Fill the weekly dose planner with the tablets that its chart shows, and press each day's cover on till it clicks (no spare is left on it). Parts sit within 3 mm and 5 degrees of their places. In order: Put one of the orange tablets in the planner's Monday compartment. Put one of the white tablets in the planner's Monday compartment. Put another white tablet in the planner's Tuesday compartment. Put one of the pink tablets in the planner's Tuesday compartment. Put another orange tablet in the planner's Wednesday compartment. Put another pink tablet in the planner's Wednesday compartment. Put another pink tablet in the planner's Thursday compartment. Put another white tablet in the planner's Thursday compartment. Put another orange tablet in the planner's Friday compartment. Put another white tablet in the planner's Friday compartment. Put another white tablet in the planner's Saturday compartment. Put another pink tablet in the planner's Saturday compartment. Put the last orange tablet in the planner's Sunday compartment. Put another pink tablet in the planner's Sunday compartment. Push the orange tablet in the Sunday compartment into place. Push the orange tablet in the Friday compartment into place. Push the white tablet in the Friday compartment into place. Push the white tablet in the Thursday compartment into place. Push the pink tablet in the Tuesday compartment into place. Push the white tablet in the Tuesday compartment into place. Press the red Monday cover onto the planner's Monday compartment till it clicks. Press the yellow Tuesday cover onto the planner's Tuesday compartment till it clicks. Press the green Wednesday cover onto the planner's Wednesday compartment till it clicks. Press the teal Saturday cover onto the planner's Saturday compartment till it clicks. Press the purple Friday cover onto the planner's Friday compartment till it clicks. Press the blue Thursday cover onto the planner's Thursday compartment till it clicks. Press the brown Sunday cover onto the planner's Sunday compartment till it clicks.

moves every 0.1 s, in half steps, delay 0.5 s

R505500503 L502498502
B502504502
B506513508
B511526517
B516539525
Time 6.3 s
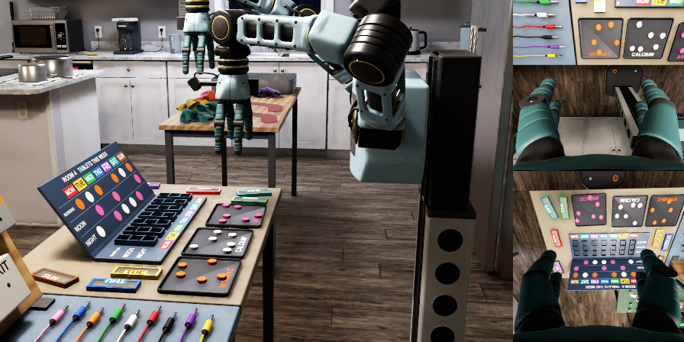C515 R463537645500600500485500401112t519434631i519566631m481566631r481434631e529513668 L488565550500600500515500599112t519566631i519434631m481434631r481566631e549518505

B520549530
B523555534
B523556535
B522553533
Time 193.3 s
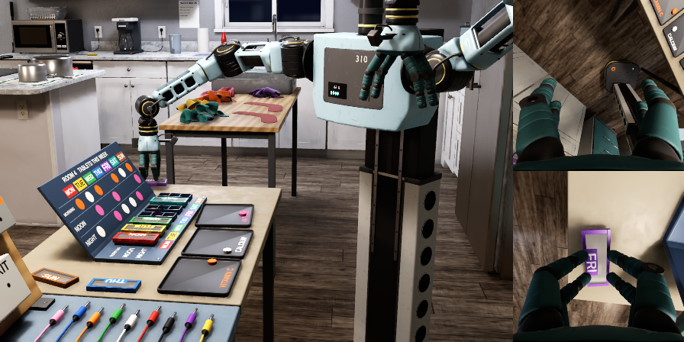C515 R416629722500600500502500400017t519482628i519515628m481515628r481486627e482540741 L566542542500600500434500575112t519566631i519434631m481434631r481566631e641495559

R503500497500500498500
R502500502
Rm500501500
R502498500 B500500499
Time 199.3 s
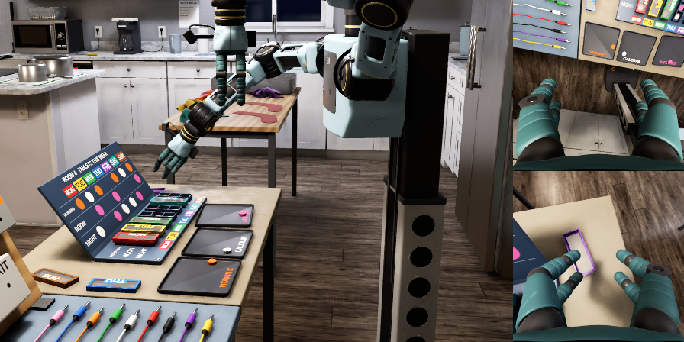C515 R426624716441579517528499596048t519468631i519532631m481532631r481468631e512542745 L487542553500600500497500600112t519566631i519434631m481434631r481566631e555495519

hold
R502500502
hold
hold
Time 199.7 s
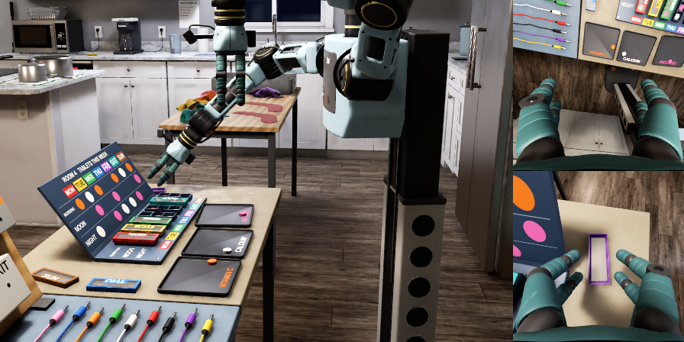C515 R421628710433575497495499600048t519468631i519532631m481532631r481468631e512543745 L487542553500600500497500600112t519566631i519434631m481434631r481566631e555496519

hold
hold
R502500502
R503500503
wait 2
R502498500
hold
R502500500
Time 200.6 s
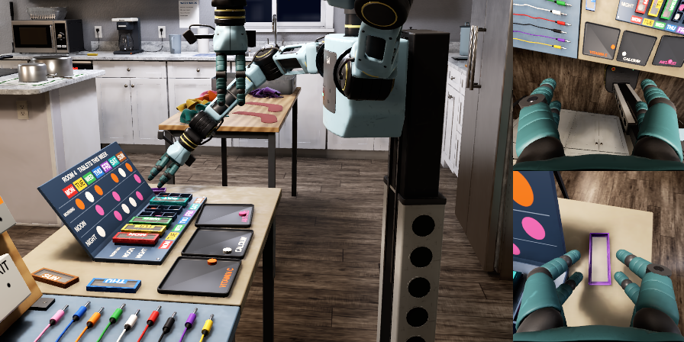C515 R421629710433574496494500600048t519468631i519532631m481532631r481468631e512544745 L487542553500600500497500600112t519566631i519434631m481434631r481566631e555495519

R502514500
R502530500
R502538500
R502534500
R502520500
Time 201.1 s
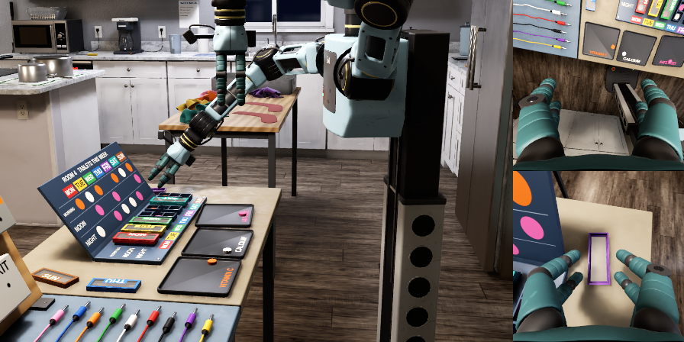C515 R422629711433574496494500600048t519468631i519532631m481532631r481468631e512544745 L487542553500600500497500600112t519566631i519434631m481434631r481566631e555495519

hold
hold
Rt500506500i500494500m500494500r500506500
R502504502t500501500i500498500m500498500r500502500
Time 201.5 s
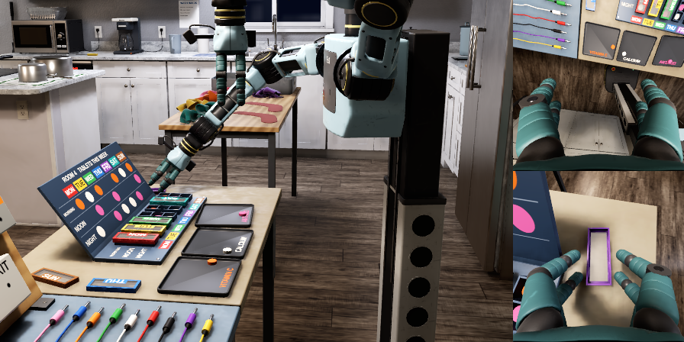C515 R421634711433574496494500600048t519468631i519532631m481532631r481468631e511546744 L487542553500600500497500600112t519566631i519434631m481434631r481566631e555495519

Rt500504499i500492499m500492499r500508499
Rt500506499i500489498m500487498r500512498
Ri500490498
Rt500506499i500492498m500489498r500510498
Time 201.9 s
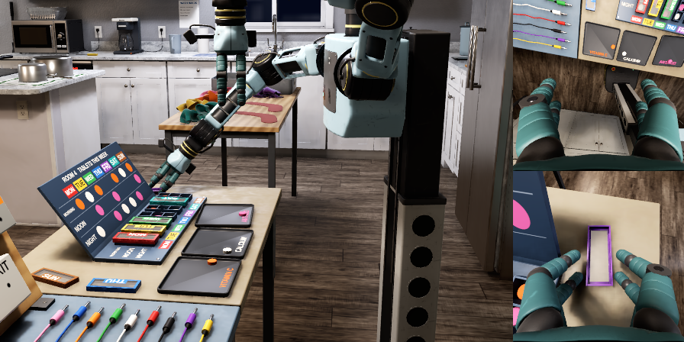C515 R421635710433574496494500600048t519468631i519532631m481532631r481468631e511548743 L487542553500600500497500600112t519566631i519434631m481434631r481566631e555495519

Rm500489498
hold
hold
hold
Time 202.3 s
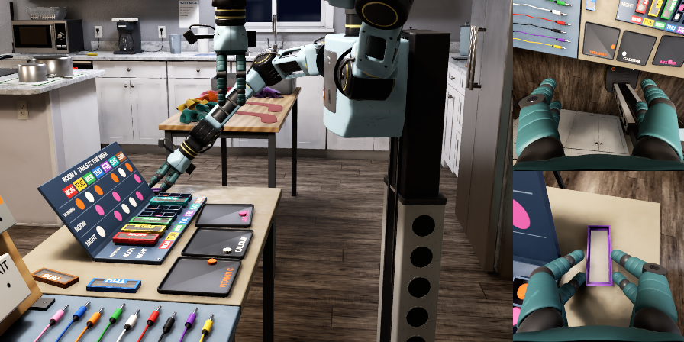C515 R421635710433574496494500600032t519475630i519522630m481528631r481474630e511548743 L487542553500600500497500600112t519566631i519434631m481434631r481566631e555495519

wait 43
R502496502
R502490502500500498500
R504484501499502494500
R507478503500502490500
R515476501501502484500e498478502
R521476502501502477500
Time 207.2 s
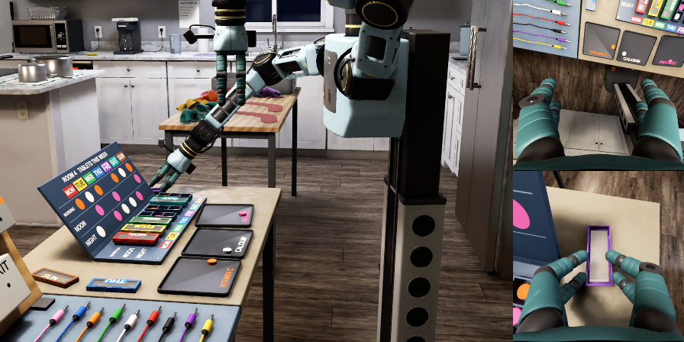C515 R422635710433574496494500600022t519479629i519517629m481527631r481474630e511548743 L487542553500600500497500600112t519566631i519434631m481434631r481566631e555495519

R527474502502506471500
R531472501501508467500
R535470501501510465500e498484500
R537470500500512463500
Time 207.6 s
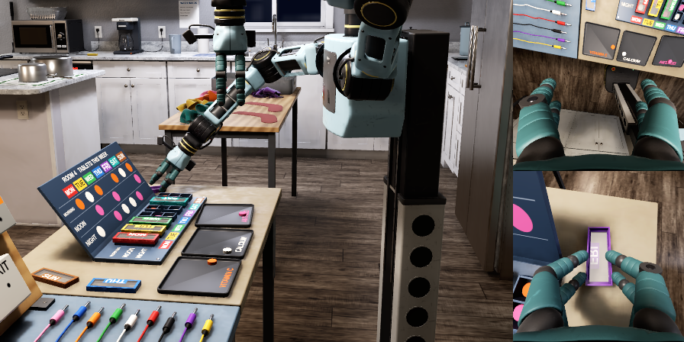C515 R422633711436577497495500600022t519479629i519517629m481527631r481474630e511546744 L487542553500600500497500600112t519566631i519434631m481434631r481566631e555495519

R541472501500514463500
R543472501498516464500
R545476501498518464500
R545476501496522464500
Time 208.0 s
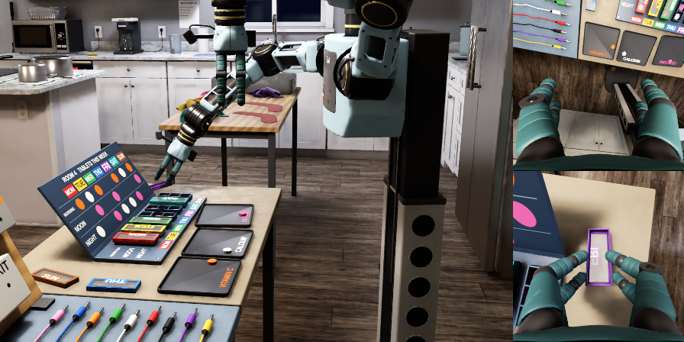C515 R427629711450586499498500600022t519479629i519517629m481527631r481474630e511541744 L487542553500600500497500600112t519566631i519434631m481434631r481566631e555495519

R547478500496524464500
R547480500494524464500
R547480500494526464500
R549482498492526465500
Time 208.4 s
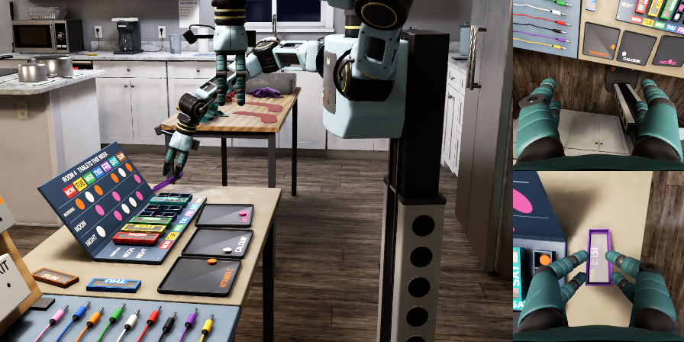C515 R434624711469595502507500600022t519479629i519517629m481527631r481474630e511538745 L487542553500600500497500600112t519566631i519434631m481434631r481566631e555496519

R551484497490528465500
R551486497489530466500
R553488497489532466500
R552490495487532466500
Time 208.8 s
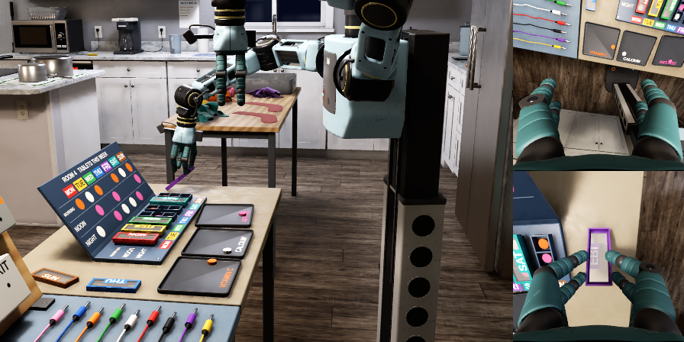C515 R442621711490600501520501598022t519479629i519517629m481527631r481474630e510536744 L487542553500600500497500600112t519566631i519434631m481434631r481566631e555496519

R552494495485532468500
R552494493483532469500
R551496491481532469500
R551498489481532469500
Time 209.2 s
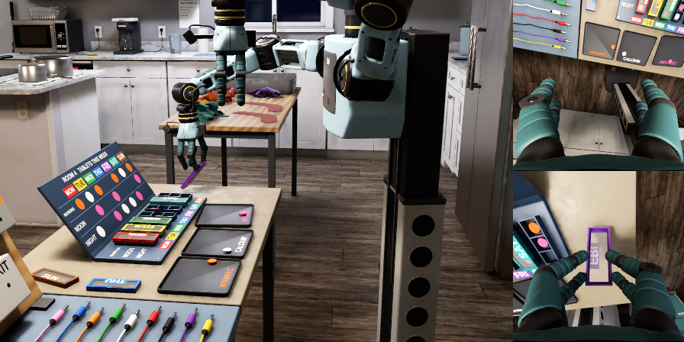C515 R451618710510599495537501593022t519479629i519517629m481527631r481474630e510536744 L487542553500600500497500600112t519566631i519434631m481434631r481566631e555496519

R550500487480532472500e517508513
R550502485478532472500e515508511
R548502484476532474500
R545504482474532475500
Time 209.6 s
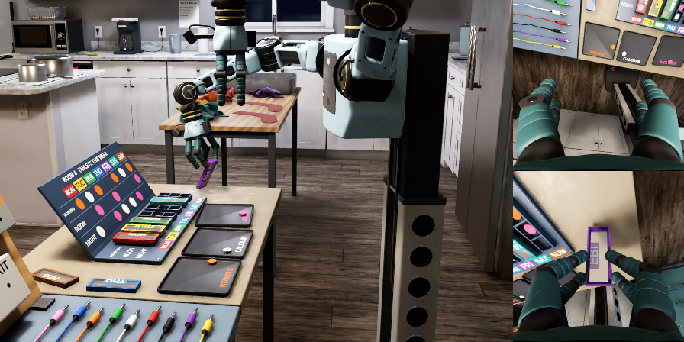C515 R459617709525595484552501585022t519479629i519517629m481527631r481474630e512537746 L487542553500600500497500600112t519566631i519434631m481434631r481566631e555496519

R545506480473532477500
R542508479471532478500
R542510477471530480500
R540512475471530480500
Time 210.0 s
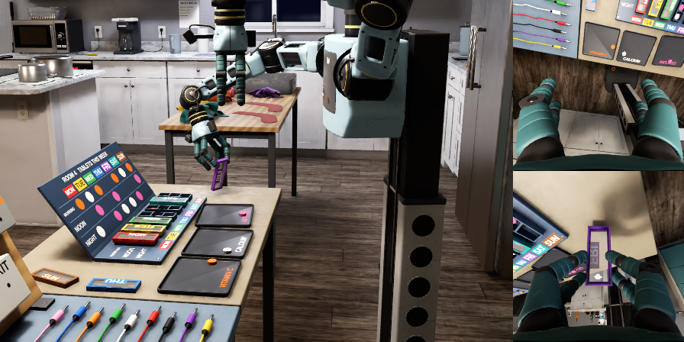C515 R469617706537586464569500572022t519479629i519517629m481527631r481474630e515539748 L487542553500600500497500600112t519566631i519434631m481434631r481566631e555496519

R535512472470528482500
R531510471470526484500
R523508473473522487500
R518506478479518490500
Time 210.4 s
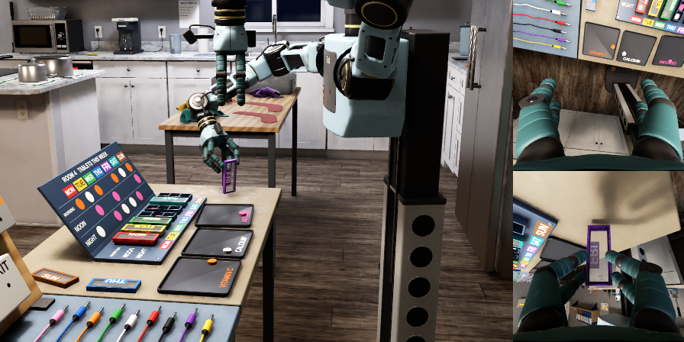C515 R477618702539572443582500557022t519479629i519517629m481527631r481474630e520542751 L487542553500600500497500600112t519566631i519434631m481434631r481566631e555495519

hold
hold
hold
hold
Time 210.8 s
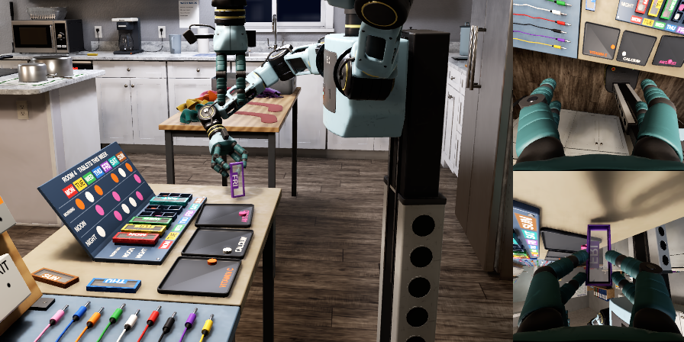C515 R482620697535557426590500543022t519479629i519517629m481527631r481474630e524545753 L487542553500600500497500600112t519566631i519434631m481434631r481566631e555495519

hold
hold
hold
hold
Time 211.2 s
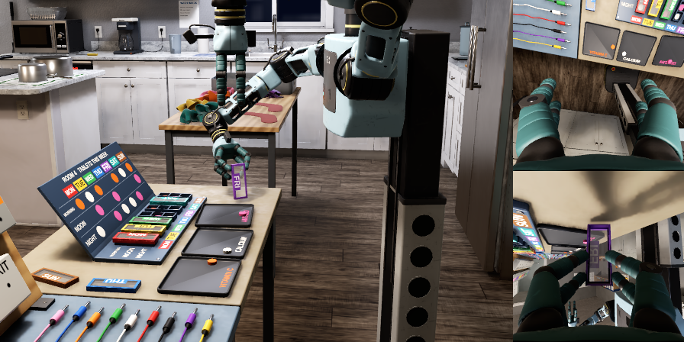C515 R483620694532550420593500537022t519479629i519517629m481527631r481474630e526547753 L487542553500600500497500600112t519566631i519434631m481434631r481566631e555495519

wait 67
R502504500
R504510499
R504514499
R502514500
R499510506
R497506513
R492506520
R489510527
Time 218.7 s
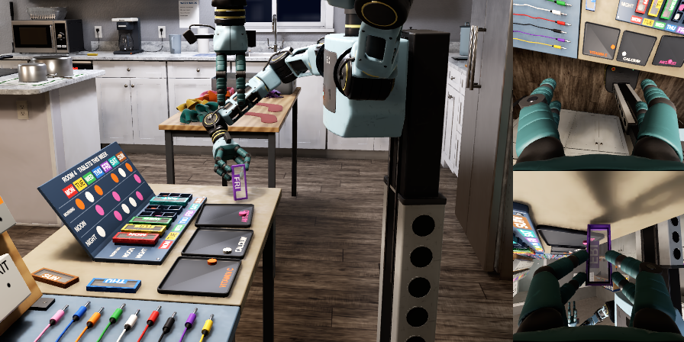C515 R484621694532550420593500537022t519479629i519517629m481527631r481474630e525547753 L487542553500600500497500600112t519566631i519434631m481434631r481566631e555495519

R488514531502500502500
R487518534509500504500
R487520535518500508500
R487520534529500512500
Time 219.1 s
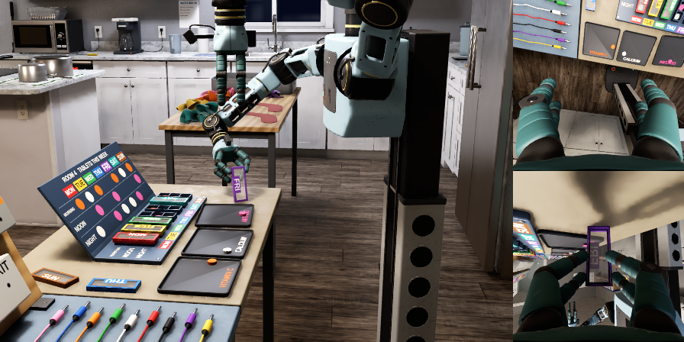C515 R483623695532550420593500537022t519479629i519517629m481527631r481474630e525548753 L487542553500600500497500600112t519566631i519434631m481434631r481566631e555495519

R490520531538500514500
R492520528543500517500
R493520524543500517500
R492520522543500519500
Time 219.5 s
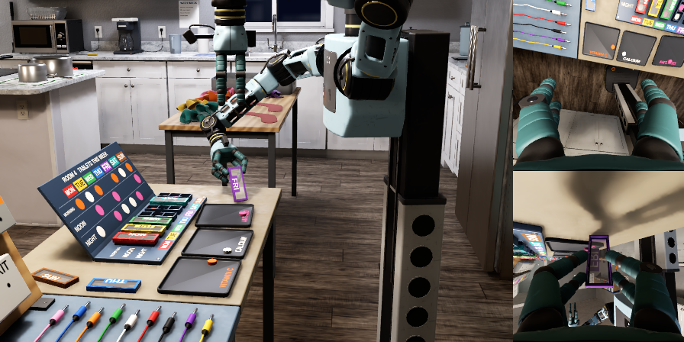C515 R481625702532552421593500537022t519479629i519517629m481527631r481474630e523549752 L487542554500600500497500600112t519566631i519434631m481434631r481566631e555495519

R493518516543500517500
R495516513545500519500e508478507
R496516509543500517500
R497514507543500519500
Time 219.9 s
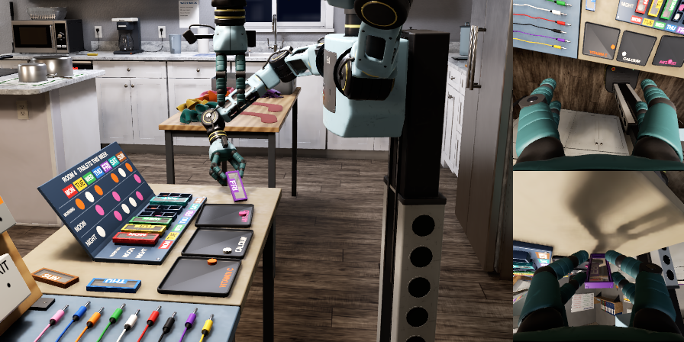C515 R479630707527571434593500537022t519479629i519517629m481527631r481474630e525547753 L487542553500600500497500600112t519566631i519434631m481434631r481566631e555495519

R501514504543500517500
R502512502543500517500
R502512500543500517500
R502510500543498517500e489504494
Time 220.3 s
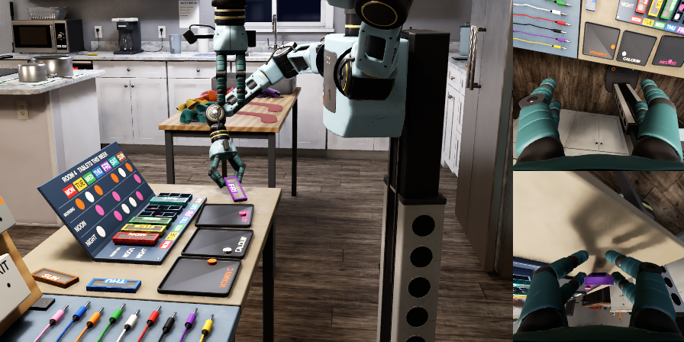C515 R477634711518588455593500537022t519479629i519517629m481527631r481474630e528543755 L487542554500600500497500600112t519566631i519434631m481434631r481566631e555495519

R502506498543500517500
R502504498541500518500
R502500498530500514500
hold
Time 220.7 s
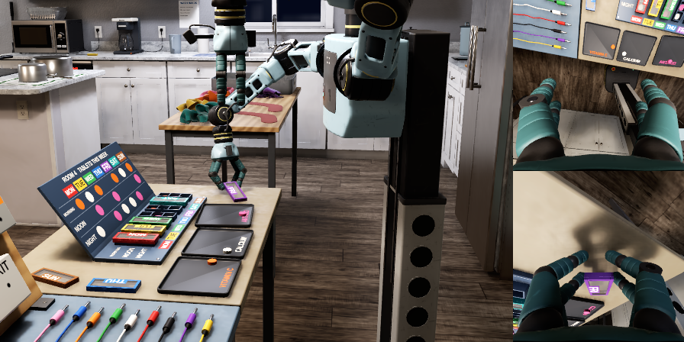C515 R477636712509597479593500537022t519479629i519517629m481527631r481474630e528541755 L487542553500600500497500600112t519566631i519434631m481434631r481566631e555495519

hold
hold
hold
hold
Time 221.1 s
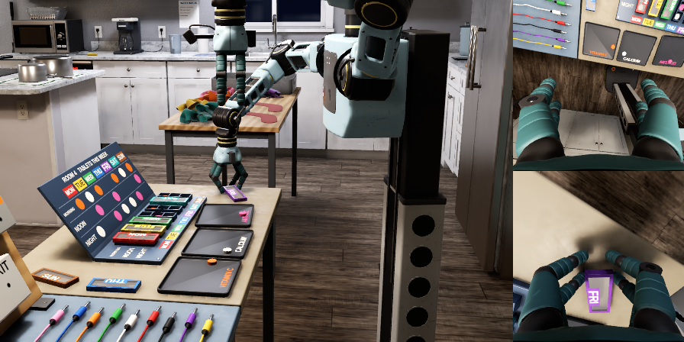C515 R476638712499600504593500537022t519479629i519517629m481527631r481474630e526541754 L487542553500600500497500600112t519566631i519434631m481434631r481566631e555495519

hold
hold
hold
hold
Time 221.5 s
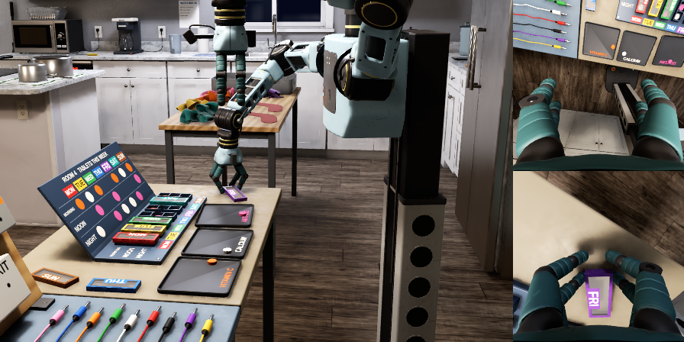C515 R476638712497600508593500537022t519479629i519517629m481527631r481474630e524542753 L487542553500600500497500600112t519566631i519434631m481434631r481566631e555495519

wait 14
Rt500499501i500502501m500492499r500507499
Rt500495501i500508502m500498500r500501500
Rt500491501i500513502m500503500r500496500
Rt500492501m500504500r500496500
Rr500496501
Rr500498500
R502488500i500502500
R502474498t500498500i500503500m500502500r500499500
R503458493498500498500
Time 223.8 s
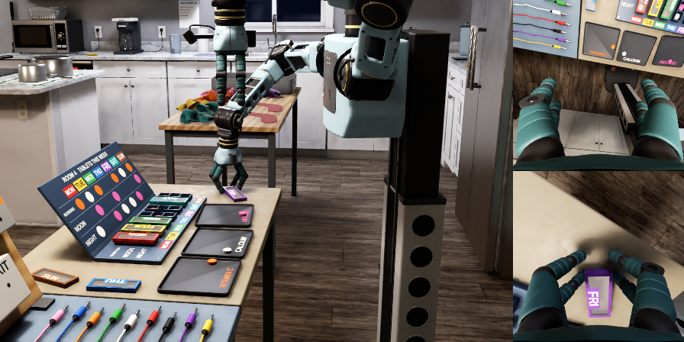C515 R476638712497600508593500537033t519474630i519523630m481528631r481472631e524542753 L487542553500600500497500600112t519566631i519434631m481434631r481566631e555495519

R507452484496500499500m500501500r500499500
R518456461493500497500
R529468436491500496500
R528490432490500494500
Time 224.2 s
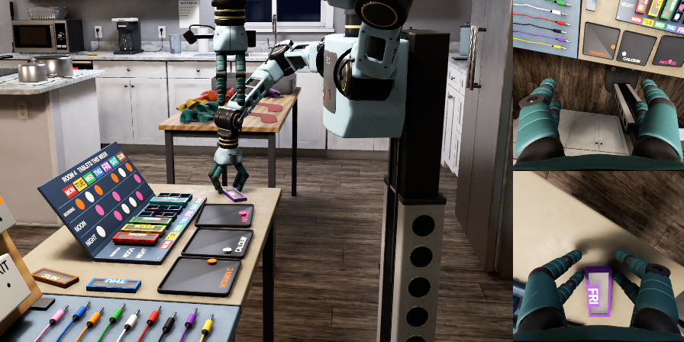C515 R476637712497600508593500537044t519470631i519530631m481531631r481469631e524542753 L487542553500600500497500600112t519566631i519434631m481434631r481566631e555495519

R525514444491500496500
R513520466493500497500
hold
hold
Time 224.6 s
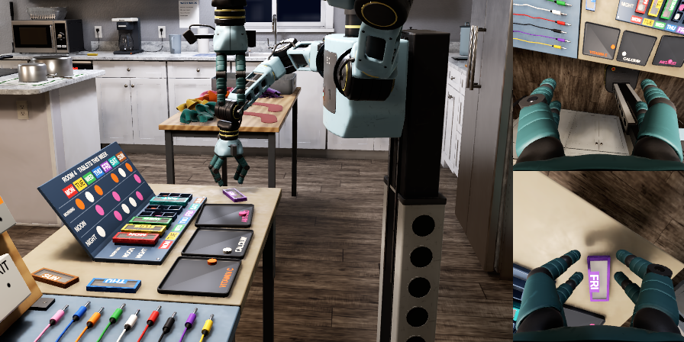C515 R477630710497600506593500537048t519468631i519532631m481532631r481468631e527540755 L487542553500600500497500600112t519566631i519434631m481434631r481566631e555495519

hold
hold
R502518502
R503536503500498500500e486504493
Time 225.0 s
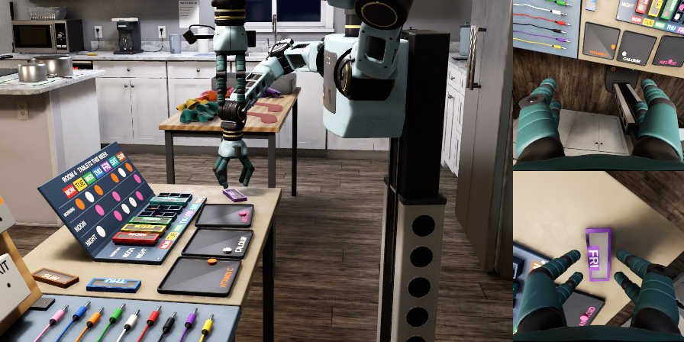C515 R481630700500600501593500537048t519468631i519532631m481532631r481468631e523541753 L487542553500600500497500600112t519566631i519434631m481434631r481566631e555495519

R503544503
R502538502
R502522502
hold
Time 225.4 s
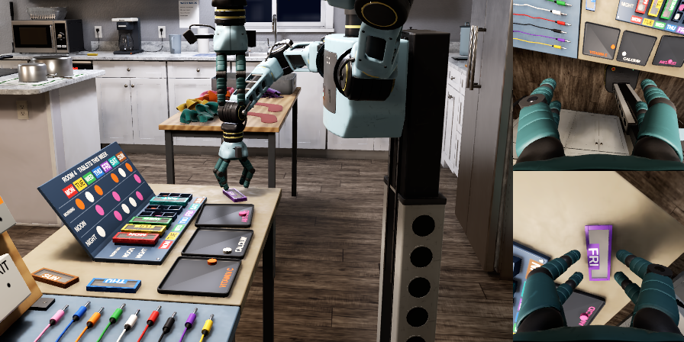C515 R482631699500600500593500537048t519468631i519532631m481532631r481468631e523541753 L487542553500600500497500600112t519566631i519434631m481434631r481566631e555495519

hold
R502502500t500506500i500494500m500494500r500506500
Rt500504500i500497500m500497500r500503500
Rt500504499i500494499m500493499r500507499
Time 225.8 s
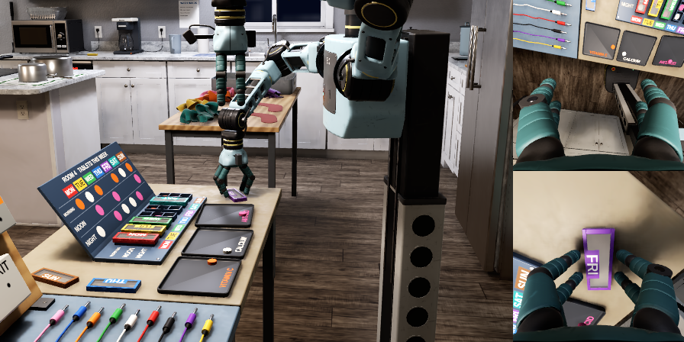C515 R482637699500600500593500538048t519468631i519532631m481532631r481468631e521542751 L487542553500600500497500600112t519566631i519434631m481434631r481566631e555496519

Rt500508499i500488498m500487498r500512498
R502500502t500509498i500486497m500485497r500514497
R502488502m500488497
R502476502i500489497
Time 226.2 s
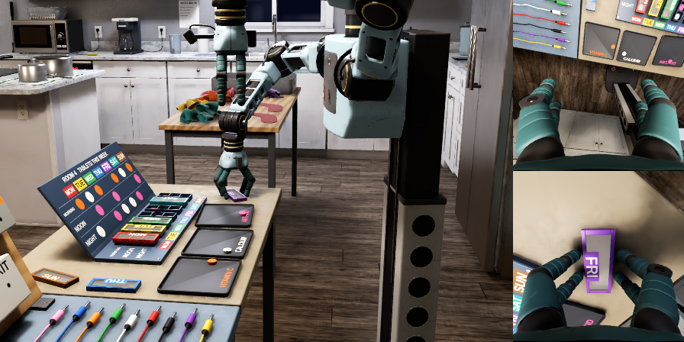C515 R482638699500600500592500538046t519469631i519531631m481531631r481469631e521542751 L487542553500600500497500600112t519566631i519434631m481434631r481566631e555496519

R500476500
R502486500
hold
hold
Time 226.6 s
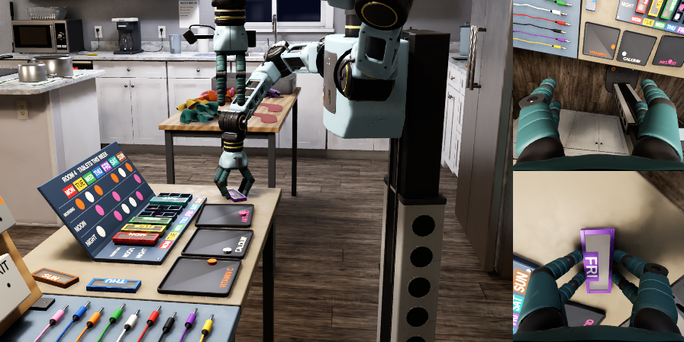C515 R482638699500600500592500538037t519473630i519526630m481526631r481474631e520543751 L487542553500600500497500600112t519566631i519434631m481434631r481566631e555496519

R502494500
R500490500500502500500
R492480493500514500500
R482472483500530500500
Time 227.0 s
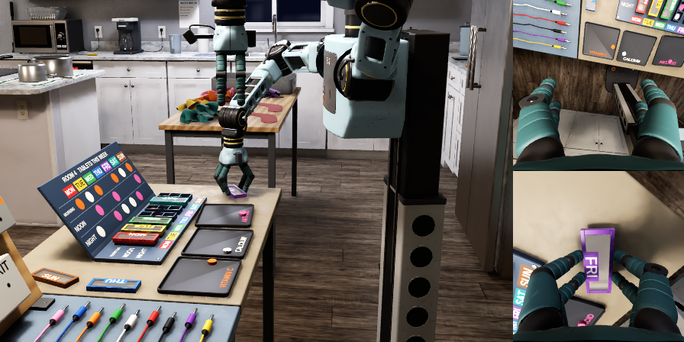C515 R482635699500600500592500538036t519473630i519526630m481526631r481474630e522542752 L487542553500600500497500600112t519566631i519434631m481434631r481566631e555496519

R466464466500554500500
R451462451500572500500
R440468439500582500500e437494456
R433474437500586500500e434494449
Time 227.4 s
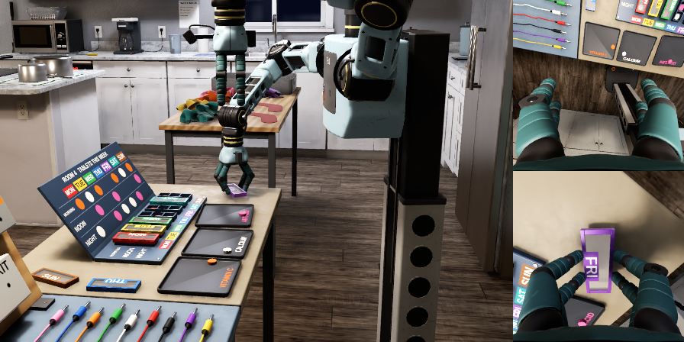C515 R482635699500600500593500538036t519473630i519526630m481526631r481474630e522541752 L487542553500600500497500600112t519566631i519434631m481434631r481566631e555496519

R433480435500586502500e435494444
R433484435500586502500
R433488435500586502500
R431492435500586502500
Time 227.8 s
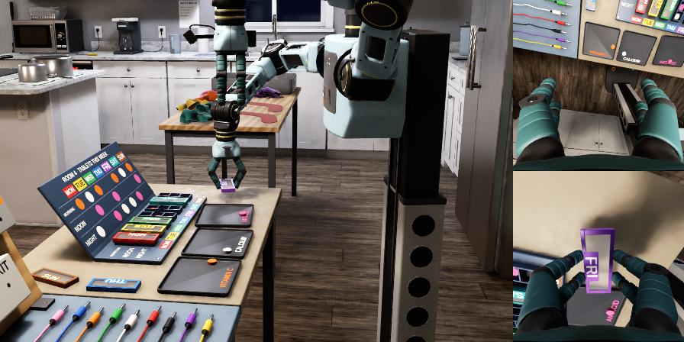C515 R475628693500600500600500505036t519473630i519526630m481526631r481474630e518541750 L487542553500600500497500600112t519566631i519434631m481434631r481566631e555496519

R431496435500588502500
R431500435498588502500
R433502435498586502500
R433504435498586502500
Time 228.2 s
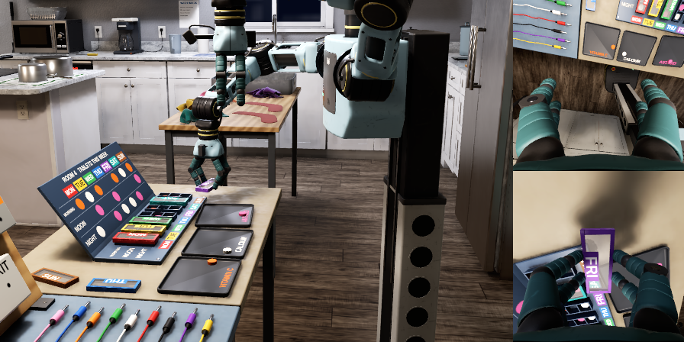C515 R464626684500600500592500461036t519473630i519526630m481526631r481474630e506540740 L487542553500600500497500600112t519566631i519434631m481434631r481566631e555496519

R433508435500586502500
R433512437500584502500
R444514449500572502500
R459516462500556502500
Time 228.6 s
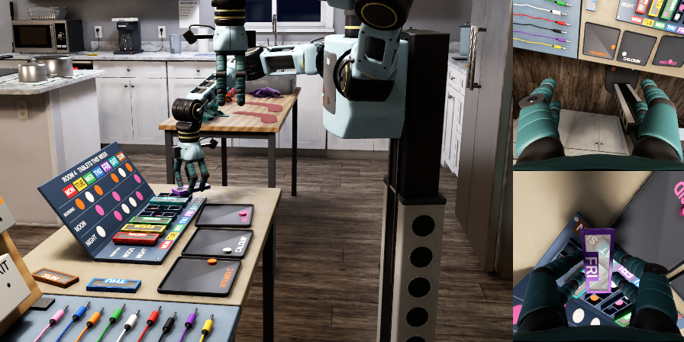C515 R450625671501600500554500416036t519473630i519526630m481526631r481474630e496542728 L487542553500600500497500600112t519566631i519434631m481434631r481566631e555496519

R477518480498534502500
R490520494
R498514502
R501508504500500502500
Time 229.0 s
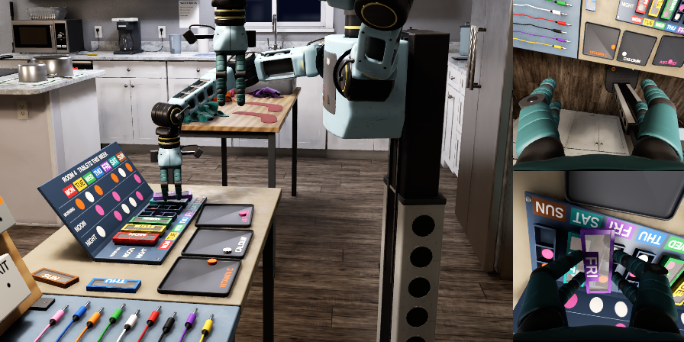C515 R438626659501600500506500400036t519473630i519526630m481526631r481474630e490546712 L487542553500600500497500600112t519566631i519434631m481434631r481566631e555496519

hold
R502500502
hold
Rt500509498i500486496m500485496r500515496
